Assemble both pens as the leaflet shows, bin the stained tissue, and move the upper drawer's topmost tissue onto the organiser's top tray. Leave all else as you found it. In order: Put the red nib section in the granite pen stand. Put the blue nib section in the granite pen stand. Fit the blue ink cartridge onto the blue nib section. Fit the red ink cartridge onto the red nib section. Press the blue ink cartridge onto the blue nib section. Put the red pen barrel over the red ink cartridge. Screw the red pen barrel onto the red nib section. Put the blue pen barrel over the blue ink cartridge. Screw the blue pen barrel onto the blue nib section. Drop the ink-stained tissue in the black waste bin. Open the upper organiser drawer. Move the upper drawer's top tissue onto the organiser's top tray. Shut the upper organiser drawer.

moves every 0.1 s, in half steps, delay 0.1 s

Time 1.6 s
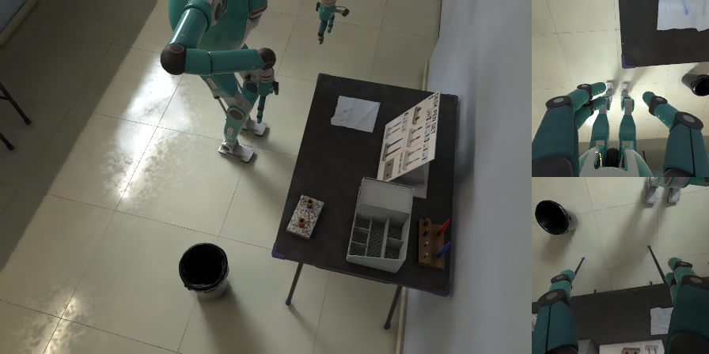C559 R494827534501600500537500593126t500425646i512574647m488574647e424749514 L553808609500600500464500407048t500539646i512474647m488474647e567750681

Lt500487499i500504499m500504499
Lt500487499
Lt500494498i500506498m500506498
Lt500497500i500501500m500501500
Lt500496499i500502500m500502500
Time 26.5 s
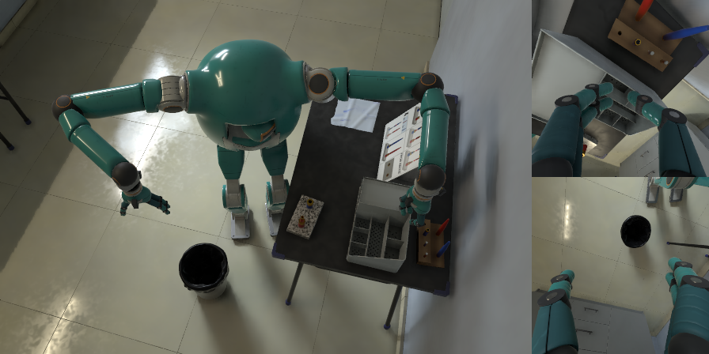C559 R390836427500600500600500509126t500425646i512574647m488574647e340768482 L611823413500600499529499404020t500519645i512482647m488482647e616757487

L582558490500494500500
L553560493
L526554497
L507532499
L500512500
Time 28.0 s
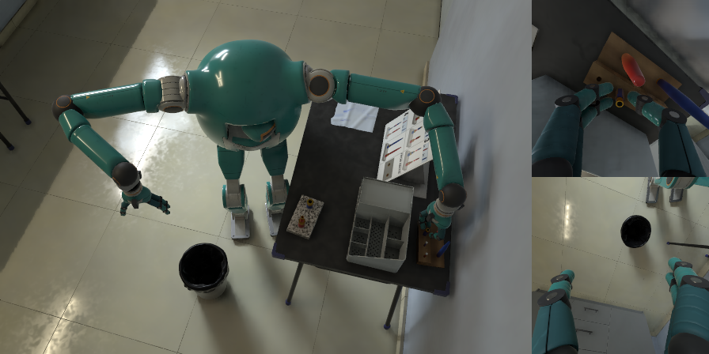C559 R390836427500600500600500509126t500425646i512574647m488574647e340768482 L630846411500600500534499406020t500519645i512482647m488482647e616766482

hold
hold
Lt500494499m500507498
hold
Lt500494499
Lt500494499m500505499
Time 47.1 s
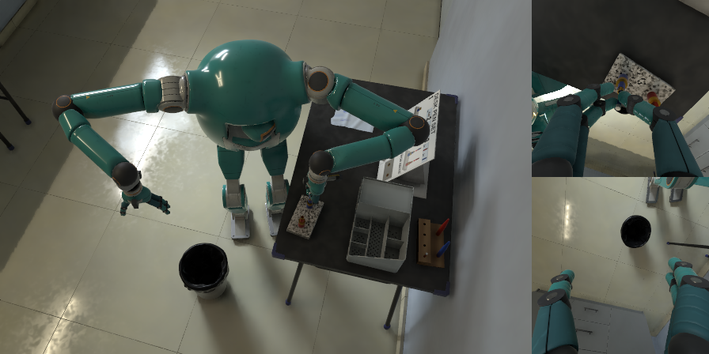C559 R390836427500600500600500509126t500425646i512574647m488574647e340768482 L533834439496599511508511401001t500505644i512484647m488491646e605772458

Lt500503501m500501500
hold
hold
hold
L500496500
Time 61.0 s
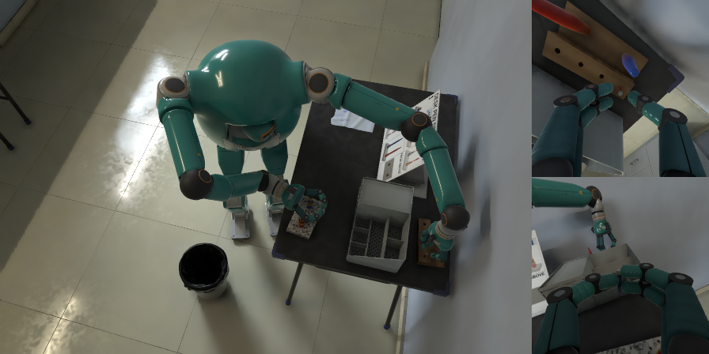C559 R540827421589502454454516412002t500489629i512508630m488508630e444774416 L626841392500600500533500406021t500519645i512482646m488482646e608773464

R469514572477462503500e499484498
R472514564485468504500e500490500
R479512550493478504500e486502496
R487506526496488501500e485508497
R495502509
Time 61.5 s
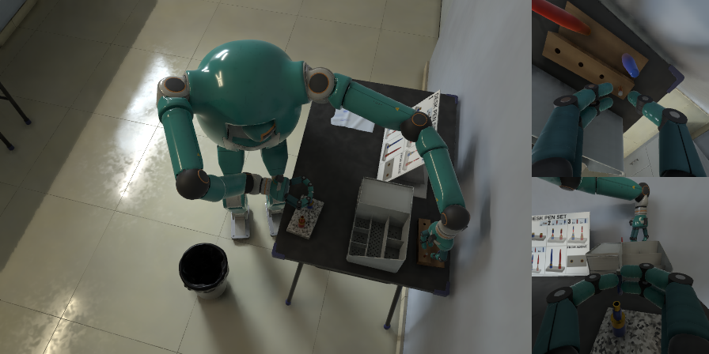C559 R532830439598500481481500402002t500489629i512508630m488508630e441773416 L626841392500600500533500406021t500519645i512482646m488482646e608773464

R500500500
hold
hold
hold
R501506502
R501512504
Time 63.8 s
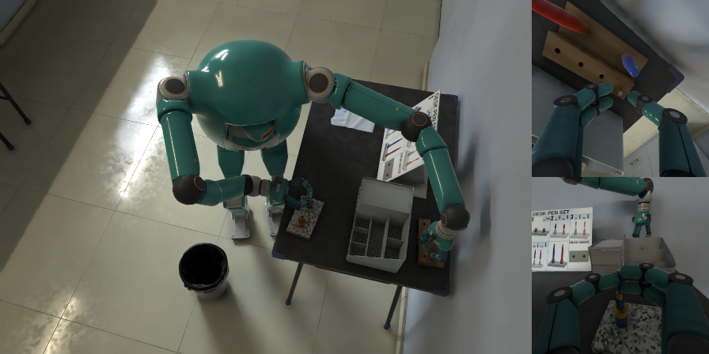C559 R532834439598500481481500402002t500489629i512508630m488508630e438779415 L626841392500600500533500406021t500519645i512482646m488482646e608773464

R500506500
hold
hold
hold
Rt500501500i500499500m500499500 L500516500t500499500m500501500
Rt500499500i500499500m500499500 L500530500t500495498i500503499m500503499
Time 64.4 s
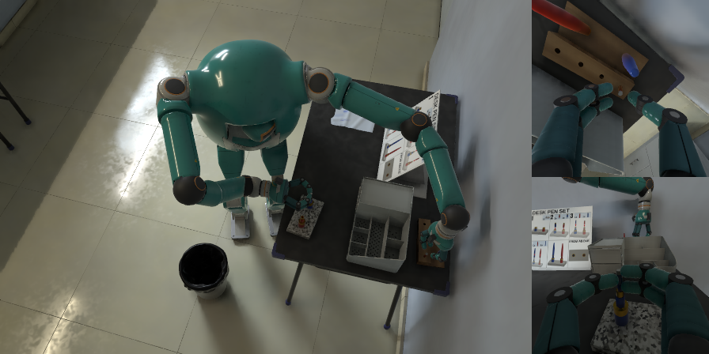C559 R532835439598500481481500402002t500489629i512508630m488508630e438780416 L626841392500600500533500406021t500519645i512482646m488482646e608773464

Rt500498500i500502500m500502500 L500532500t500499500i500500501m500501500
Rt500497500i500503500m500503500 L500524500t500497499i500502499m500503499
Rt500496500i500505500m500505500 L500514500t500496499i500503499m500503499
Rt500493500i500509500m500509500 Lt500500501i500501500m500500501
Lt500498500i500502500m500501500
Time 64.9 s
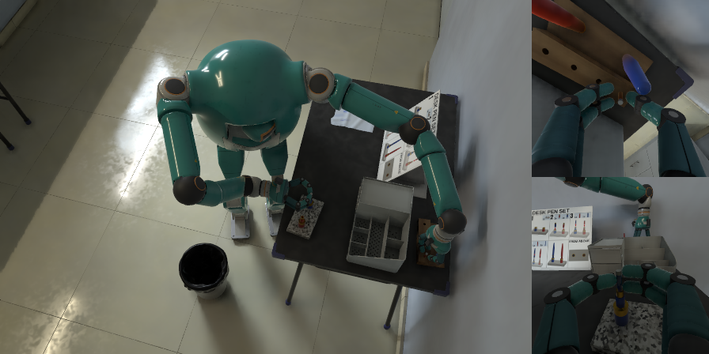C559 R532835439598500481481500402008t500486629i512511630m488511630e438780416 L626848392500600500533500406014t500515644i512484646m488485646e607776463

Lt500503501i500500501m500499501
Li500500501
Lt500498501m500502501
Lt500498500
Lt500498501
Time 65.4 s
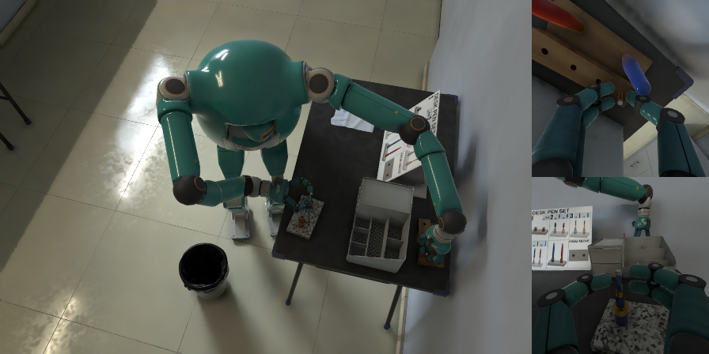C559 R532835439598500481481500402021t500480629i512518630m488518630e438780415 L626848392500600500533500406014t500515645i512484647m488485647e607776463

Lt500497500m500503500
Lt500497500m500504499
Lt500496499m500504499
Lt500496499m500504499
Lt500496499m500504499
hold
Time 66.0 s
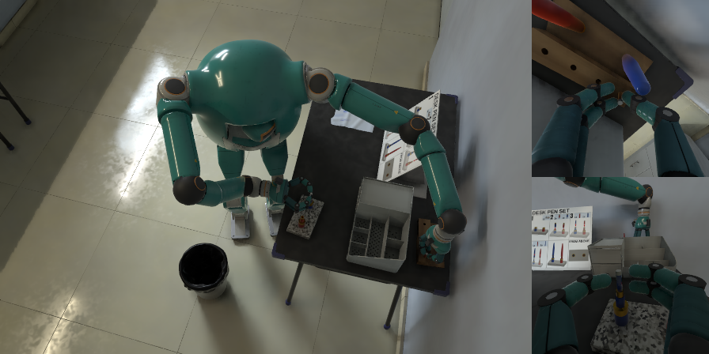C559 R532835439598500481481500402021t500480629i512518630m488518630e438780415 L626848392500600500533500406006t500510645i512484647m488491646e607776463

Lt500496500m500504499
hold
hold
Lt500496499m500505498
L500496500
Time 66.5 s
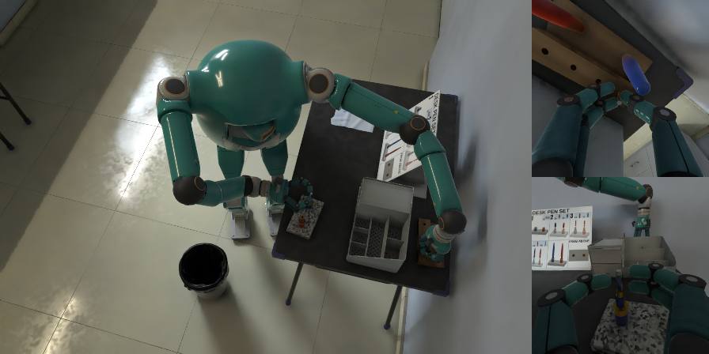C559 R532835439598500481481500402021t500480629i512518630m488518630e438780415 L626848392500600500533500406004t500508646i512484647m488491647e607776463

L500486500t500497498
L500478500
L500478500
L500482500
hold
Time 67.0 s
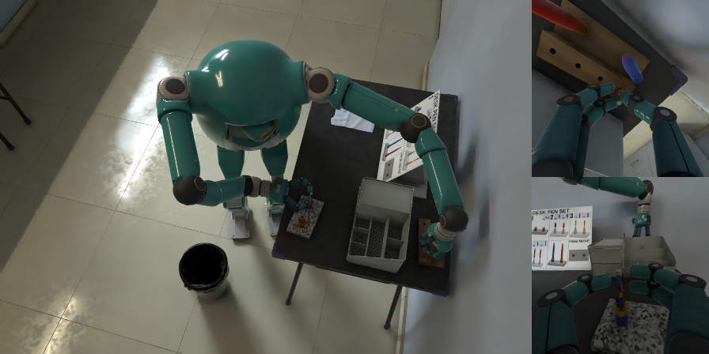C559 R532835439598500481481500402021t500480629i512518630m488518630e438780416 L626843392500600500533500406004t500508645i512484647m488491647e608774463

hold
hold
R500476500 L496474501
R500450500 L488448502
R499436496503502500500 L474428509501500502500
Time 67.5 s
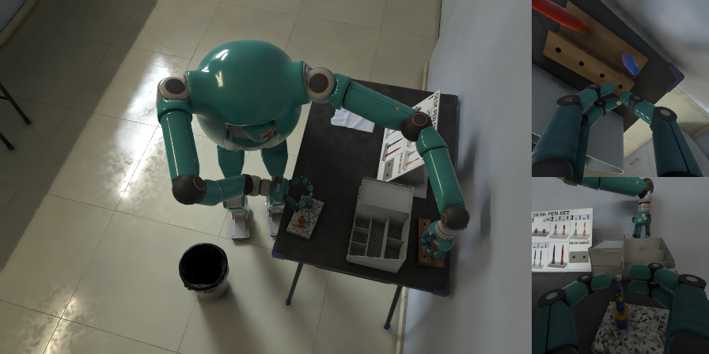C559 R532832439598500481481500402021t500480629i512518630m488518630e438779415 L625839392500600500533500406004t500508645i512484647m488491647e608773464

R498438481504508499500 L456422515
R494454451513522497500e482470497 L438428519
R488472422525538493500e479492496 L425440522501500502500
R478484407529546492500 L415454526
R470492403531546493500 L409464528
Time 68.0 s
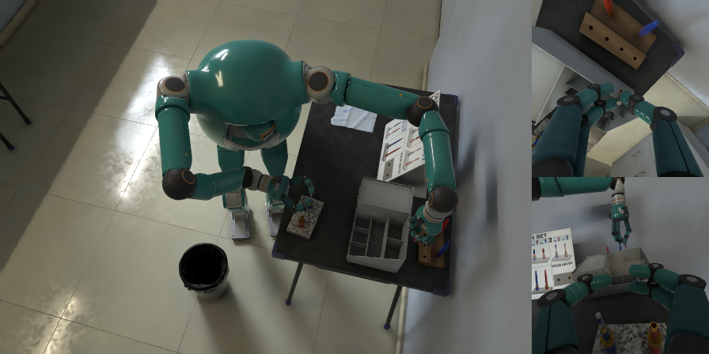C559 R530819426592501462462514408021t500480629i512518630m488518630e433769414 L610821397500600500533501406004t500508645i512484647m488491646e611764470

R461498405532546495500 L408476529504500502500
R452502410532546495500 L406482530e500486503
R443508415532544495500 L405488529e499488498
R437512420530544496500 L405492529e498492491
R431518428530544496500 L403500530503500503500
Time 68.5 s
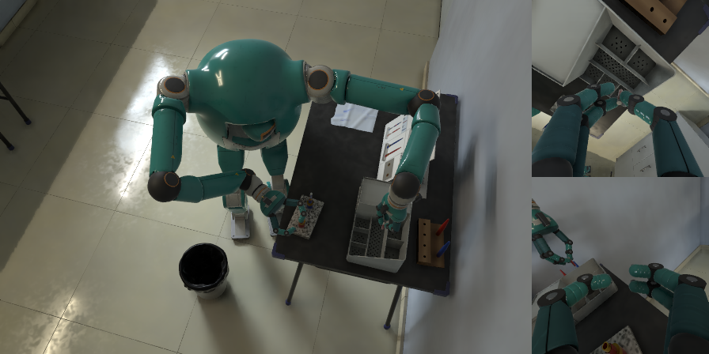C559 R517820400569513429431540440021t500480629i512519630m488518630e423770413 L584815404499600502533502406004t500508645i512484647m488491646e612759472

R427516433532542495500 L405500529
R422522440533540496500 L405506529503500503500
R417526446533540496500e457488504 L403510530
R412526453533540496500 L403512530
R412526461533538496500 L408516529501500502500
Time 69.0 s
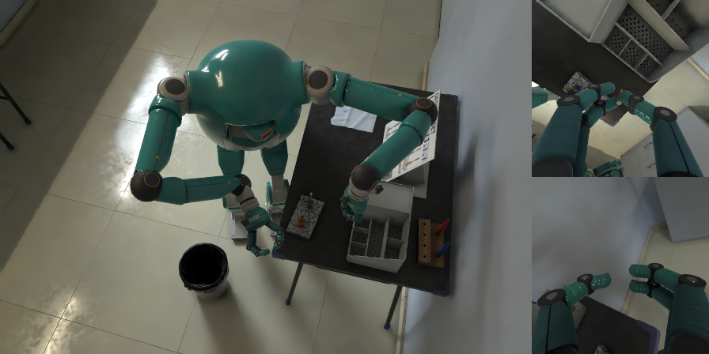C559 R495827383539536415418555485021t500480629i512519630m488518630e411770414 L557817412498600503533503406004t500508645i512484647m488491646e609761466

R406530471536538497500 L408522529
R404530478536538497500 L408526529503500503500
R402530487536538497500 L409534528
R401528493536538497500 L417540524e460524450
R402526503537536495500 L440542518
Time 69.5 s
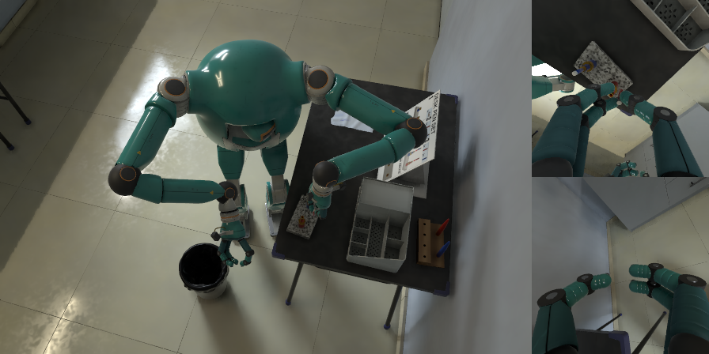C559 R468835377512562423423555533021t500480629i512519630m488518630e396767417 L532824420497600504533505406004t500508645i512484647m488491646e601768453

R401524511538536492500 L463538512
R401520521538536492500 L484524505
R402514528539534494500
R405508539541532493500
R407502545541534490500
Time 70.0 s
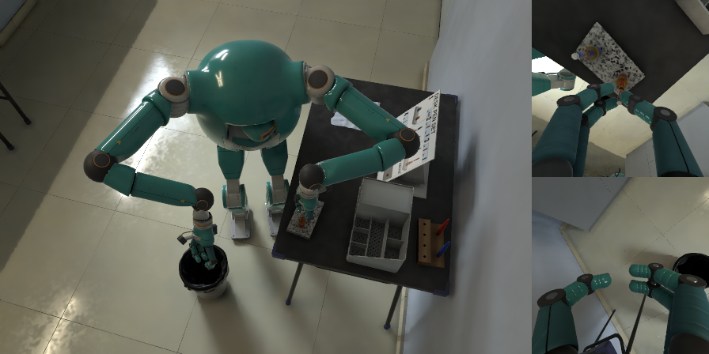C559 R441841382495586449444540573021t500480629i512519630m488518630e378763425 L525831422496600504533505406004t500508645i512484647m488491646e596772448

R411492552541532490500
R416484558541530490500
R425472566541528487500
R434464567538524487500
R450466556530518489500
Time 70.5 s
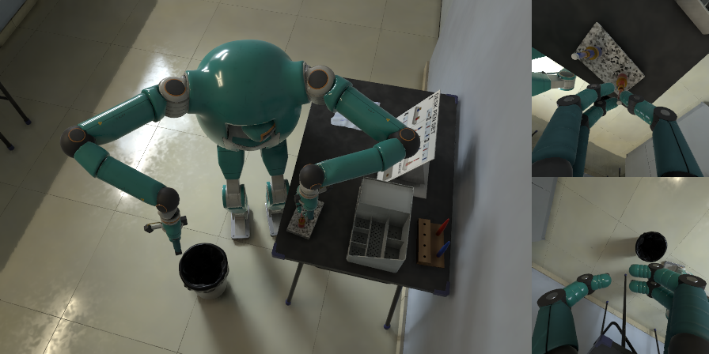C559 R416836401497599489473510596021t500480629i512519630m488518630e358754445 L525831422496600504533505406004t500508645i512484647m488491646e596772448

R467472542522512492500
R484484521513506497500
hold
R500500500
hold
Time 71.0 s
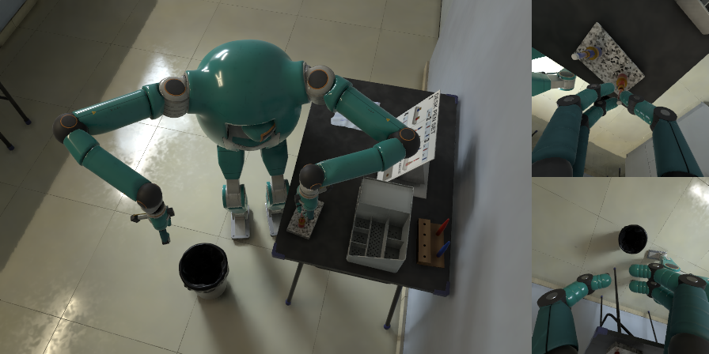C559 R412832407500600500479500598021t500480629i512519630m488518630e355752450 L525831422496600504533505406004t500508645i512484647m488491646e596772448

hold
L500502500
L502502499
hold
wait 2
L503500500
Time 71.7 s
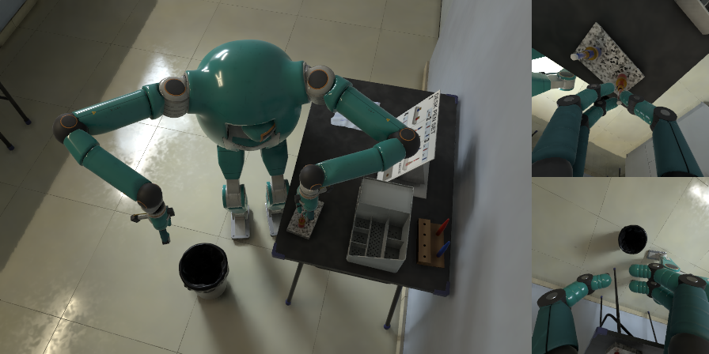C559 R412832407500600500479500598021t500480629i512519630m488518630e355752450 L525831422496600504533505406004t500508645i512484647m488491646e596772448

hold
hold
hold
L500504500
L500506500
L500506500
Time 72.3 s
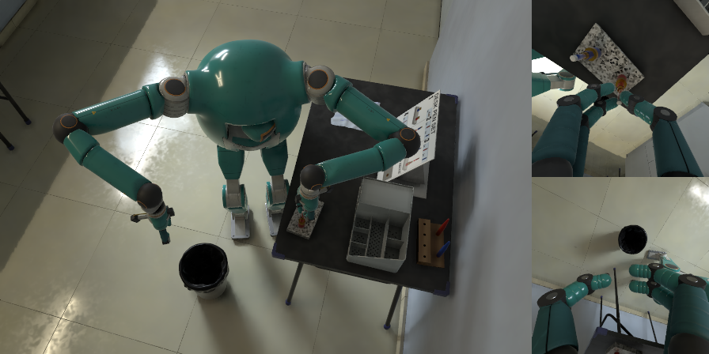C559 R412832407500600500479500598021t500480629i512519630m488518630e355752450 L526831422496600504533505406004t500508645i512484647m488491646e596772448

L500506500
hold
hold
hold
L500504500
L500508500
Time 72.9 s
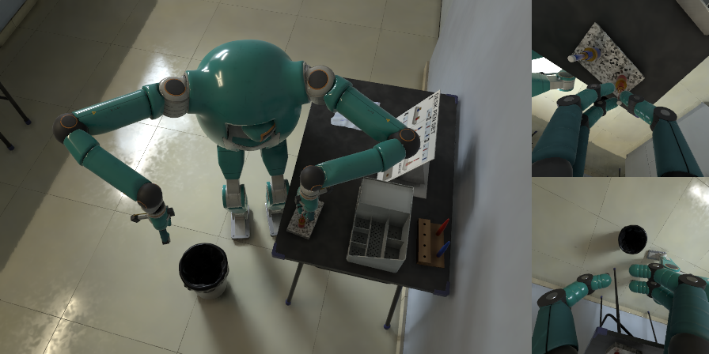C559 R412832407500600500479500598021t500480629i512519630m488518630e355752450 L526832422496600504533505406004t500508645i512484647m488491646e596773448

L498512501
L498510501
hold
hold
L500498500
L500492500
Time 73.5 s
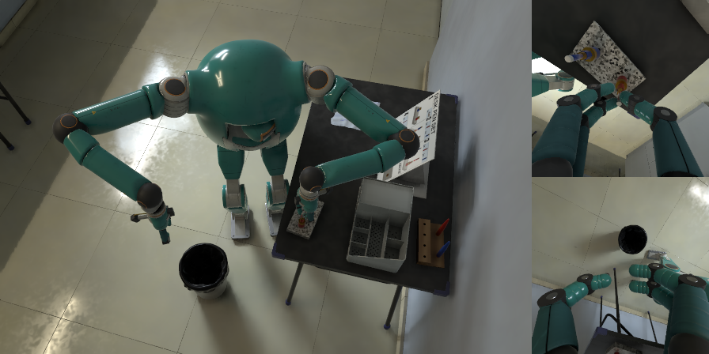C559 R412832407500600500479500598021t500480629i512519630m488518630e355752450 L525834422496600504533505406003t500507645i512484647m488491646e596774448

hold
L500496500
hold
hold
L502504499
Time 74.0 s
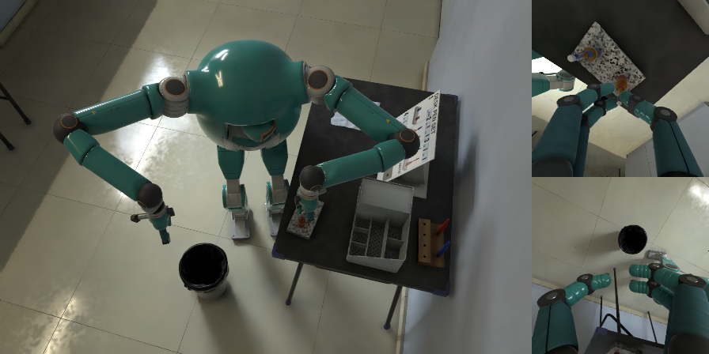C559 R412832407500600500479500598021t500480629i512519630m488518630e355752450 L525833422496600504533505406003t500508645i512484647m488491646e596773448

L502510499
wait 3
Lt500499500m500502500
Lt500499500m500501500
Lt500502500i500498500m500499500
Lt500503500i500497500m500497500
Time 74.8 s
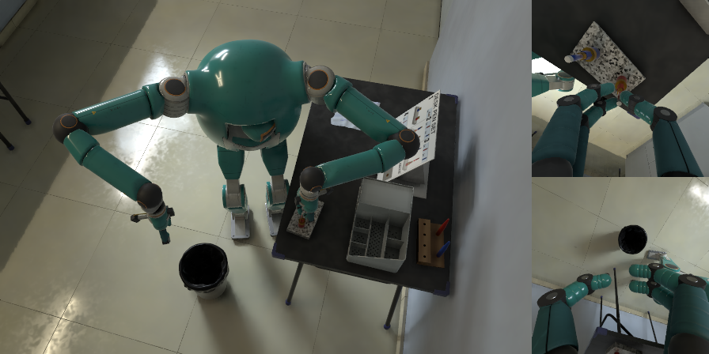C559 R412832407500600500479500598021t500480629i512519630m488518630e355752450 L525834422496600504533505406004t500508645i512484647m488490647e596774448

Lt500505500i500495500m500496500
Lt500509500i500494500m500492500
L498500501t500508500i500498500m500494500
Li500502500
hold
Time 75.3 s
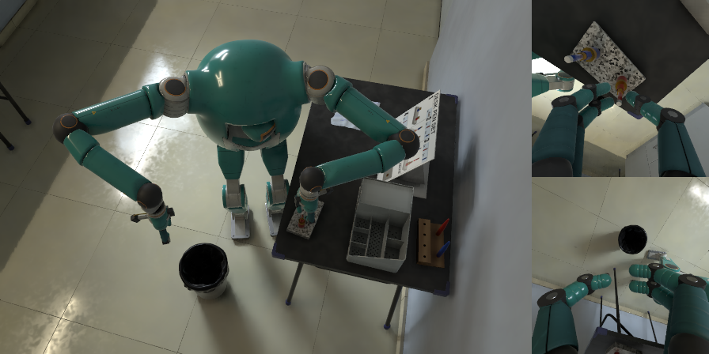C559 R412832407500600500479500598021t500480629i512519630m488518630e355752450 L525834422496600504533505406020t500517645i512479647m488483647e596774448

hold
hold
hold
L500478500t500499500i500502500m500502500
L504458505t500496499i500504499m500504499
L513452528497500497500t500499500i500502500m500501500
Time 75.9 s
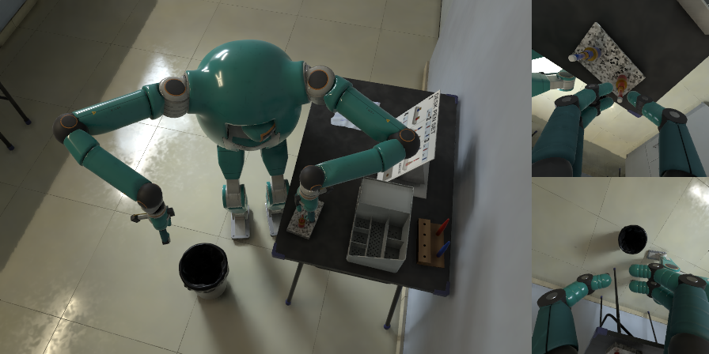C559 R412832407500600500479500598021t500480629i512519630m488518630e355752450 L525831422496600504533505406019t500518645i512482647m488483647e596773448

L522458552496500495500t500496499i500504499m500503499
L530478568496500495500t500501501i500500501m500499500
L532502574496500495500
L524520558i500499500
L514528533499500498500
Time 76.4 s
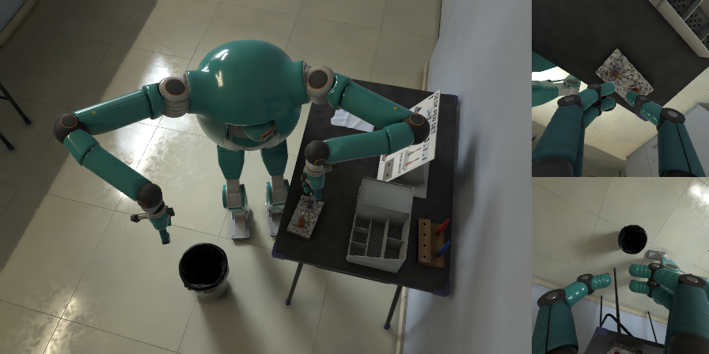C559 R412832407500600500479500598021t500480629i512519630m488518630e355752450 L532825437500600500533500406016t500517645i512484647m488484646e603767456

L506520513
L501508504
hold
hold
L500512500
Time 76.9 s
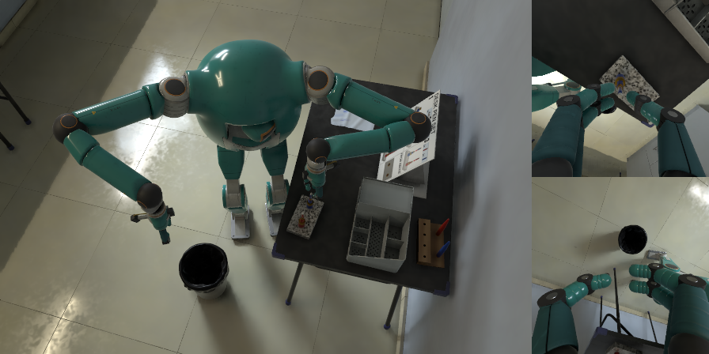C559 R412832407500600500479500598021t500480629i512519630m488518630e355752450 L533828440500600500533500406016t500517645i512484646m488484646e605768459

L498522501
L498522501e502506499
Re502496499 L500518500
hold
hold
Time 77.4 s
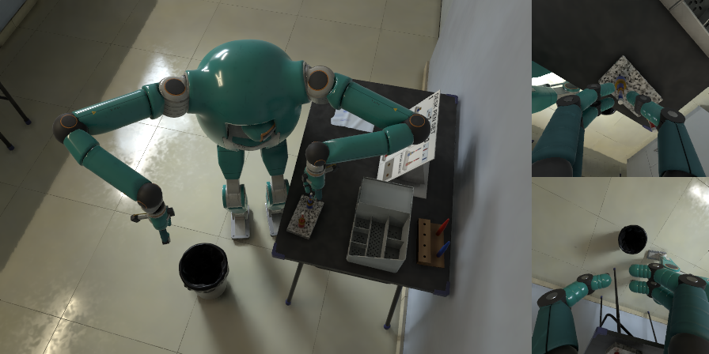C559 R412832407500600499479501598021t500480629i512519630m488518630e355752450 L533833440500600500533500406016t500517645i512484646m488484646e605769458

hold
L500500500
Lt500497500m500502500
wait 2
Lt500497500m500502500
Lt500497500m500502500
Lt500496500
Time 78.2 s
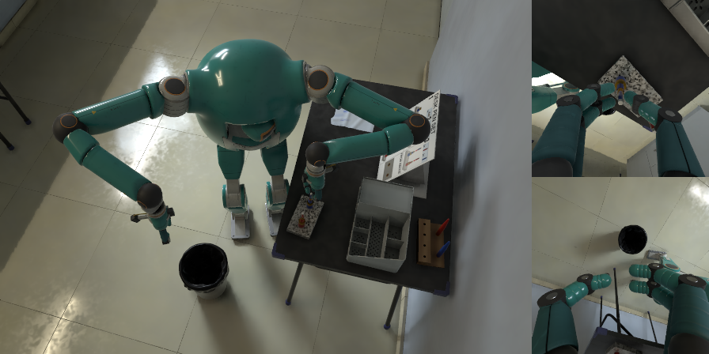C559 R412832407500600500479500598021t500480629i512519630m488518630e355752450 L533833440500600500533500406011t500513645i512484646m488486646e605769458

Lt500496499m500502500
Lt500496499m500502500
Lm500502500
Lm500503500
Lt500499500
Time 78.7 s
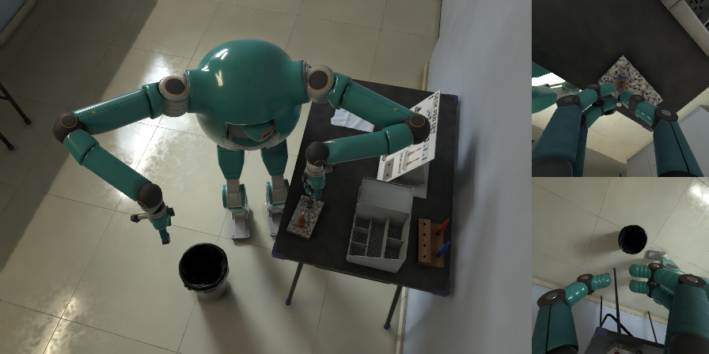C559 R412832407500600500479500598021t500480629i512519630m488518630e355752450 L533833440500600500533500406005t500508645i512484646m488489646e605769458

Lt500499500m500503500
Lt500498500m500503499
Lt500497500m500504499
L500506500
L500510500t500497499m500505498
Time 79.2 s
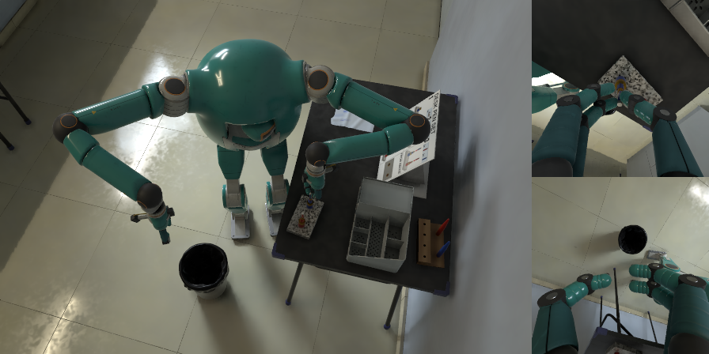C559 R412832407500600500479500598021t500480629i512519630m488518630e355752450 L533834440500600500533500406003t500507645i512484646m488490647e605770458

L500508500
Lt500499498m500505498
hold
hold
L500496500
